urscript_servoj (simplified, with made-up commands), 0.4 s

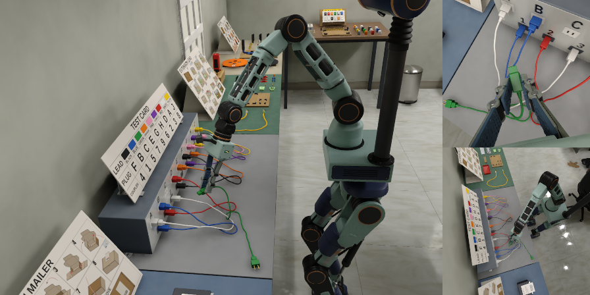R joints 2 31 30 112 -21 17 -2, 535 254 175, 32 29 -90, 68 -74 0, 20. Torso joints 388. Base. Camera 260 1380 968, 16 -86 -48, -99 -15 -7
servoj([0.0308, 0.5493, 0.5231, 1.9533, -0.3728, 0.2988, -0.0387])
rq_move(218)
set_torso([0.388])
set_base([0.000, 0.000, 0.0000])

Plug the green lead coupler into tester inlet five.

servoj([0.0806, 0.4682, 0.3462, 2.0372, -0.3236, 0.2337, 0.0943])
rq_move(255)
set_base([0.000, 0.000, -0.0003])
